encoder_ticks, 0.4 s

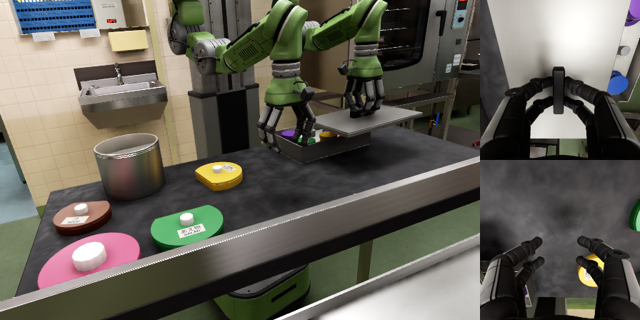R joints 0 -22 81 51 124 143 -137, 481 -197 124, 0 0 -100, -15 -99 0, 54, tips 19 -35 147, 18 35 146, -18 35 147, -18 -35 147. L joints -12 -34 96 44 50 -134 53, 451 117 132, 2 0 -100, -99 16 -2, 11, tips 19 11 146, 18 -16 146, -18 -16 146, -18 12 146. Torso joints 780. Base. Camera 996 -657 376, -78 49 -39, 56 83 -7
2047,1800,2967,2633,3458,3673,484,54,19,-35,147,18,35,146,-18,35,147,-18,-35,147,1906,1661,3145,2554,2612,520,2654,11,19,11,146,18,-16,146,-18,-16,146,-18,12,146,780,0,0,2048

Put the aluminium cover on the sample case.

2047,1801,2965,2634,3459,3672,485,54,19,-35,147,18,35,147,-18,36,147,-18,-36,147,1792,1436,3144,2799,2651,471,2810,0,19,-14,133,18,20,125,-18,19,125,-18,-22,125,780,0,0,2048
